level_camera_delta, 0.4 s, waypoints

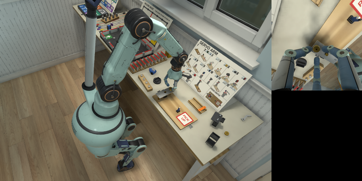R 257 890 831, 0 100 -1, -81 0 -59, 33, tips 0 -24 147, 22 12 147, -21 12 147. Base. Camera 1734, 1 75 66, 100 -2 0

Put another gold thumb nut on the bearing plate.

R536486466500461500505t500497500i502501500m498501500 B500500500
